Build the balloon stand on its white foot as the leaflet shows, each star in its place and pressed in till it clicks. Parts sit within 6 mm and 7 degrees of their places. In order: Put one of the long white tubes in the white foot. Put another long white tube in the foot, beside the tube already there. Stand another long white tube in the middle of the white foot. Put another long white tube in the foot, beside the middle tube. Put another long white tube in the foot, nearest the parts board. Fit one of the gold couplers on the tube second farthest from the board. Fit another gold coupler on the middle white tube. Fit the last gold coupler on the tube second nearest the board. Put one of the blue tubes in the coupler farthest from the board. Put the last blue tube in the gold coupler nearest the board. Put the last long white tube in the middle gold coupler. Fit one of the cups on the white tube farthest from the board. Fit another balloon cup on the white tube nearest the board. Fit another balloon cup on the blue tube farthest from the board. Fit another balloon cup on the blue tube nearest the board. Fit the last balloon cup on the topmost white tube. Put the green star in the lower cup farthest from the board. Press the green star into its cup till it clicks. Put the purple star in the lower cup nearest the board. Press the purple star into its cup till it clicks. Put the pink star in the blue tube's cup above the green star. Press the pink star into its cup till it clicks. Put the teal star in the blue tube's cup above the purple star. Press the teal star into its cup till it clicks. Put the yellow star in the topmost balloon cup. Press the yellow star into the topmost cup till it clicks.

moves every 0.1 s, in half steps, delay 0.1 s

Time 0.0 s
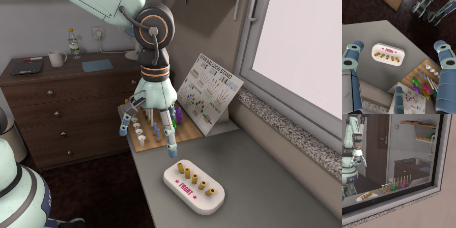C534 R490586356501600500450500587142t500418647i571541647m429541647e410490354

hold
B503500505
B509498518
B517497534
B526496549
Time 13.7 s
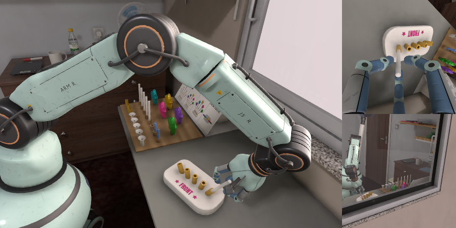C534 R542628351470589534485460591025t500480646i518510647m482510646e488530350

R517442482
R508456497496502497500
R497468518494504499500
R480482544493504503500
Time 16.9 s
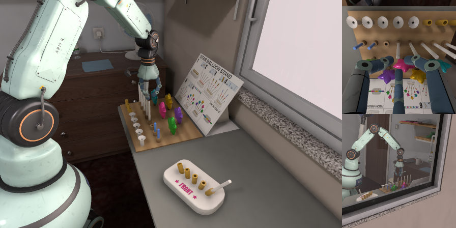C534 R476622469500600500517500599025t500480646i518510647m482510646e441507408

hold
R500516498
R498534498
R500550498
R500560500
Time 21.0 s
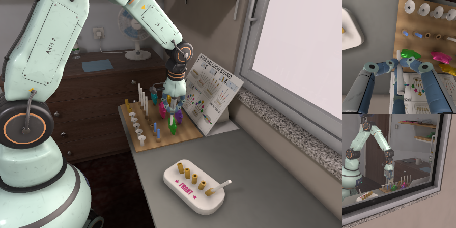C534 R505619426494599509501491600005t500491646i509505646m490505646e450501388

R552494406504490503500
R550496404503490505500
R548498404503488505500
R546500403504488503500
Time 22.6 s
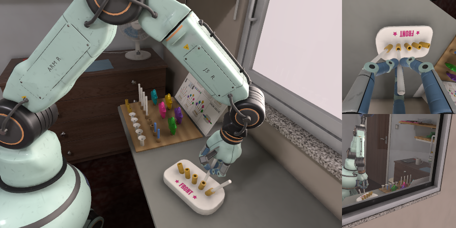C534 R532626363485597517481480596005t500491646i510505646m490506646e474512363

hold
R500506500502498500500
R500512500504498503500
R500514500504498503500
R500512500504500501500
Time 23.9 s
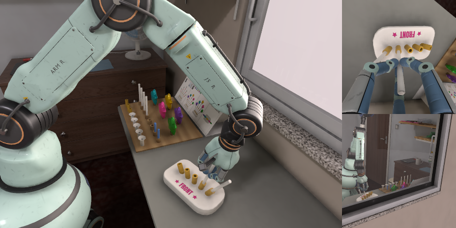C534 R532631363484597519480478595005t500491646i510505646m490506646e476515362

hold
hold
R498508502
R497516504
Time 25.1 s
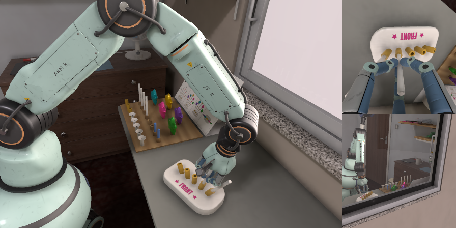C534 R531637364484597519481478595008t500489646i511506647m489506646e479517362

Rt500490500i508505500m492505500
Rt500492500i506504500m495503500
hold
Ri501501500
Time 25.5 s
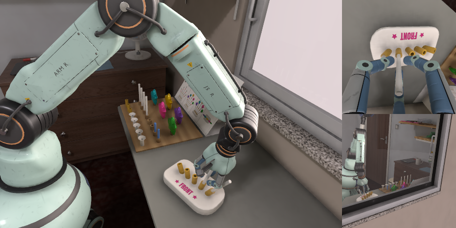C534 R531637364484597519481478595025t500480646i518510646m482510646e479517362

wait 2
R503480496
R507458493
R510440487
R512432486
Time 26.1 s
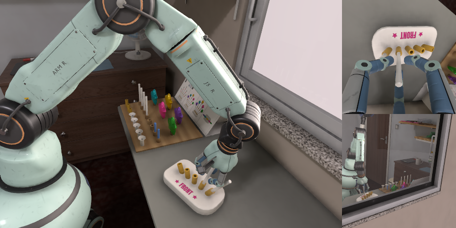C534 R532633363484597519480478595025t500479646i518510646m482510646e477515362

R510436487
R507446495498502500500
R498460514
R487474533496500499500
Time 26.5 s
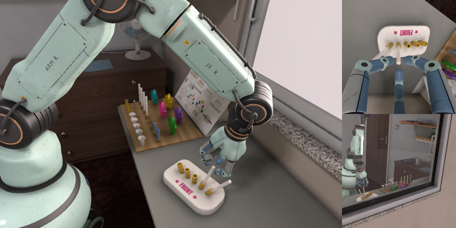C534 R534619361485597519481478596025t500479646i518510646m482510646e472510361

R476488557495500503500
R465496576493500505500
R457500589491502507500
R454500597491504507500
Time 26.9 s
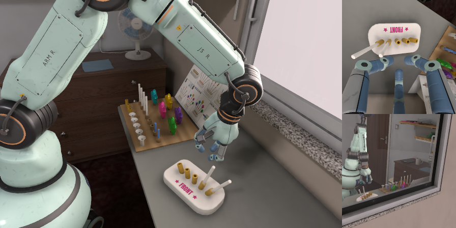C534 R527616375483597514482482597025t500479646i518510646m482510646e466506370

R452500598489506505500
R449500600487508504500
R450502598488508502500
R450500598488508498500
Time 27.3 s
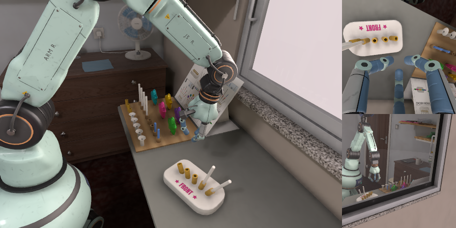C534 R517616396480598506487491599025t500479646i518510646m482510646e459503380

R448500596488510496500
R450498598490512497500
R448498600493512495500
R448500598493512493500
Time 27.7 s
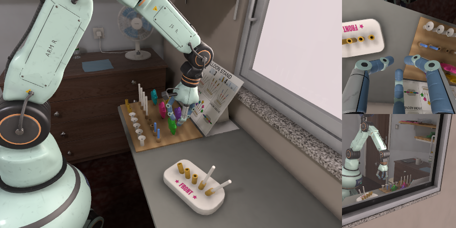C534 R507616414483598500494499600025t500479646i518510646m482510646e454502386

R448500596495512491500
R448498596495512489500
R448498596497512490500
R448498596501512490500
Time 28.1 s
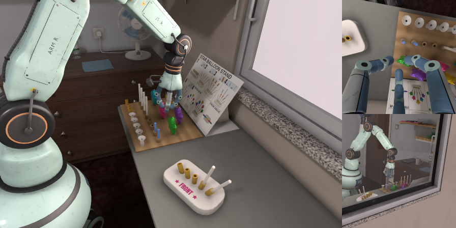C534 R495616436489599496503504600025t500479646i518510646m482510646e448502394

R448500596503510490500
R448502596505510491500
R448504594505508493500
R448506594507508495500
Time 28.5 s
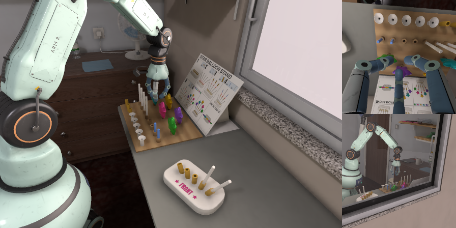C534 R483616459498600498512502599025t500479646i518510646m482510646e442504404

R453512588507506495500
R459518575
R470524552502502498500
R484526530
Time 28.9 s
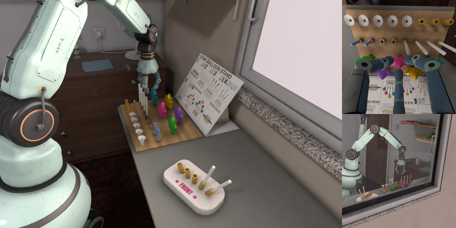C534 R474618475501600501515499599025t500479646i518510646m482510646e440508410

R494518513
hold
hold
hold
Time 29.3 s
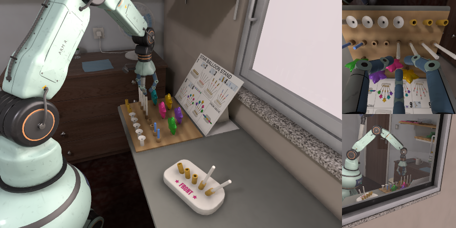C534 R472622480501600501516499599025t500479646i518510646m482510646e440511414

R500516500500502502500
R500534500
R500550500
R500560500
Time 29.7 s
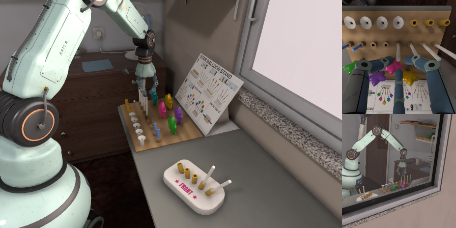C534 R472625480500600501517499599025t500479646i518510646m482510646e441512415

R500562500
R500562500
R500550500
R500536500500500500500
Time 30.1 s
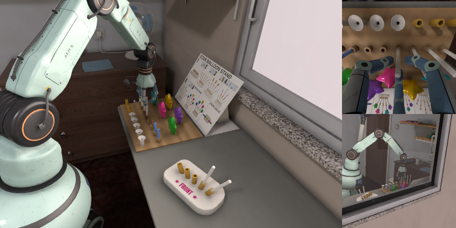C534 R472639480500600501517499599025t500479646i518510646m482510646e443518420

R500520498
hold
R500500500
Rt500504500i496498500m503498500
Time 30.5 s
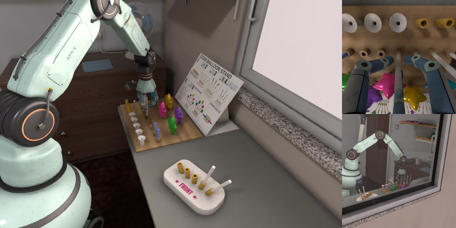C534 R472644479500600501517499599025t500479646i518510646m482510646e444521422

hold
Ri496498500
Rt500504500i496498500m503498500
Ri496498500m503498500
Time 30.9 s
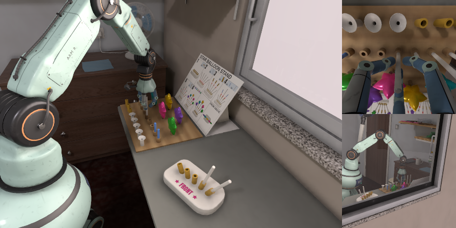C534 R472644480500600501517499599017t500483646i514508646m485509646e444521422

Rt500504500i496497500m503498500
Rt500504500i496497500m504498500
Rt500504501i496497500
Rt500504501i495498500m504498501
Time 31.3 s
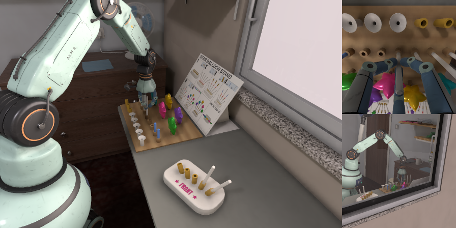C534 R472644480500600501517499599008t500488646i510505647m489507646e444521422

Rt500501499i496498498m503498499
Rt500504496i492496494m507496495
Rt500508494i489493492m511494492
Ri490494493
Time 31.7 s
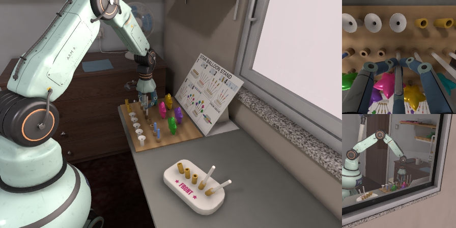C534 R472644480500600501517499599006t500489646i508504646m490506646e444521422

Ri491495495m509495495
Rt500507497
hold
hold
R500482500
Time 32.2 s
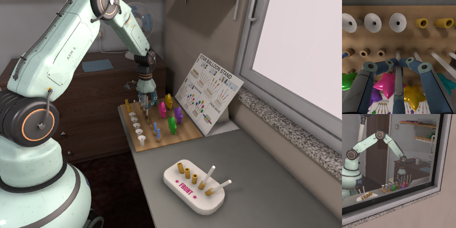C534 R472644480500600501517499599005t500489646i508504646m490506646e444521422

R500464500
R500452498
R503448494
R509448477500498500500
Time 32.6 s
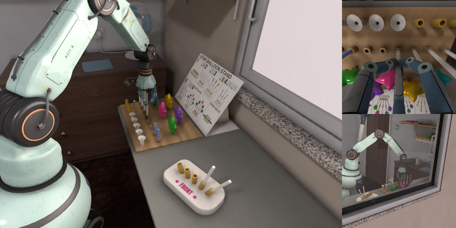C534 R472637479500600501517499599005t500489646i508504646m490506646e443517420

R516450456500496500500
R526454433500494502500
R534462418498492502500
R539468411498492500500
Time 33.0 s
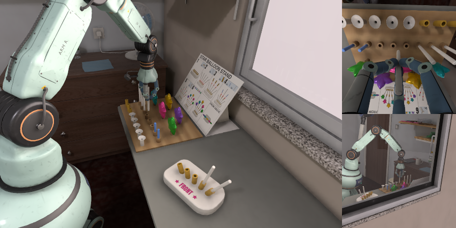C534 R475626470500600502514499599005t500489646i508504646m490506646e442509411

R541474409498492500500
R541480407498490500500
R543484407498490500500
R543486407498488500500
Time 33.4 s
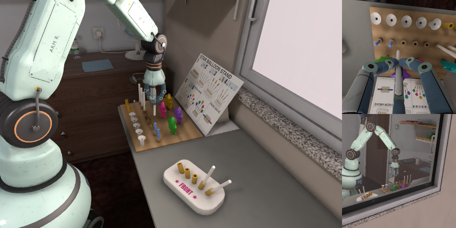C534 R485620448500600501507499600005t500489646i508504646m490506646e442500396

R546488405498488500500
R545490407498490500500
R546490405498490500500t500507496m509494495
R546494405498488500500
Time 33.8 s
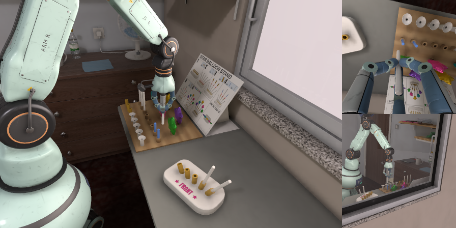C534 R495617427500600501498499600005t500489646i508504646m490506646e443497387

R548494406500488500500
R546498405498488500500
R545500407498490500500
R547502408498490500500
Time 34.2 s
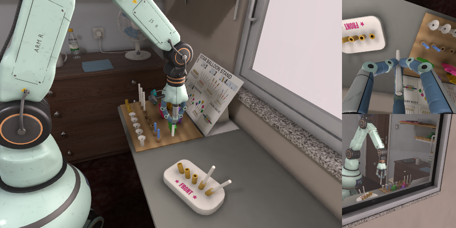C534 R506616406499600501489499599005t500489646i508504646m490506646e446496381

R550504406498490498500
R547510408498492498500
R545514409498492500500
R541522423498494500500
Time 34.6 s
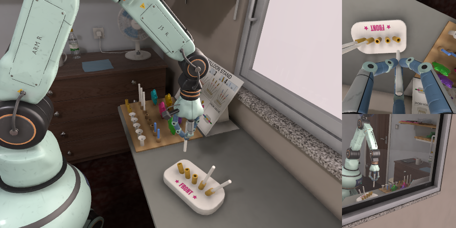C534 R515617388500600501483499599005t500489646i508504646m490506646e450497377

R535528438498496500500
R522530461
R511530479498498498500
R503520492
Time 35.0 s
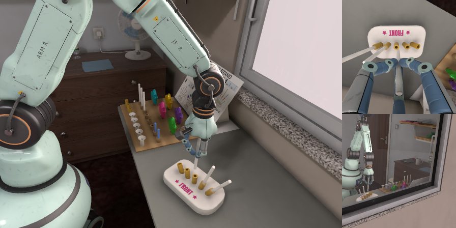C534 R522623375499600500480499598005t500489646i508504646m490506646e458501373

R500506498
hold
hold
R500506500502500500500
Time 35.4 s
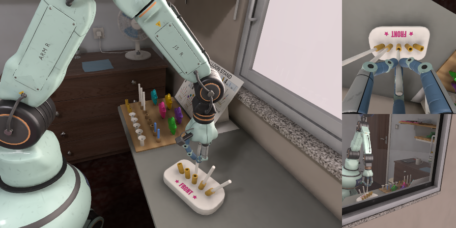C534 R523625373500600500479500598005t500489646i508504646m490506646e460502373

R498510500504500501500
R498512500504500501500
R500512500504500501500i491496495m509493495
R500512500
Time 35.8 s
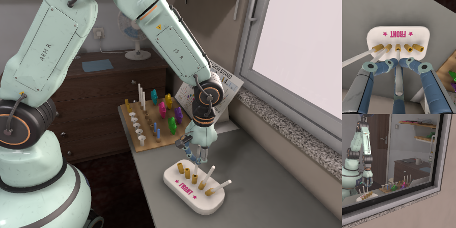C534 R522627373500600502479498598005t500489646i508504646m490505646e461503372

R500508500
R500508500
R500508500
R500510500
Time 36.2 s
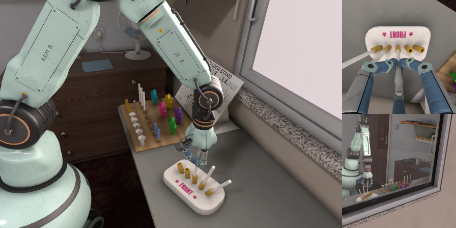C534 R522630373500600503479497598005t500489646i508504646m490505646e462504372

R500510500
hold
hold
hold
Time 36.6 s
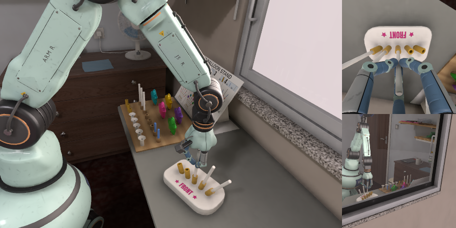C534 R522631373500600503479497598005t500489646i508504646m490505646e464505372

R500508500
R500516500
R500520500
R500518500
R500516500
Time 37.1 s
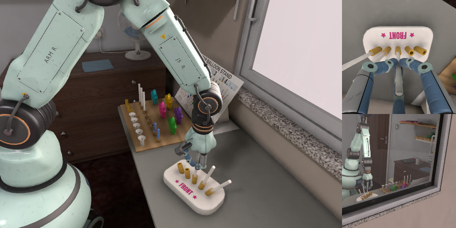C534 R522634373500600503479497598005t500489646i508504646m490505646e465506372

R500516500t500505498i494496497m507495496
Rt500502499i498499499m502498499
Rt500499500i501501500m499501500
Rt500497500i503502500m497502500
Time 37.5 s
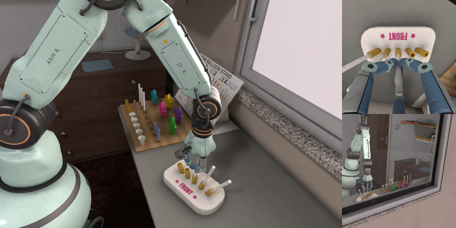C534 R522636373500600503479497598006t500489646i508504646m489505646e467507372

Rt500495500i504503500m496502500
Rt500491500i509505500m493504500
Rt500494500i507504500m495503500
Rt500497501
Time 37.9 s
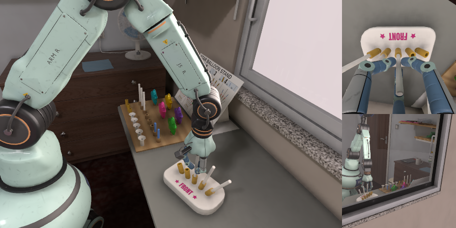C534 R522637373500600503479497598016t500483646i513507646m485508646e467507372

hold
hold
R500480500
R500458500
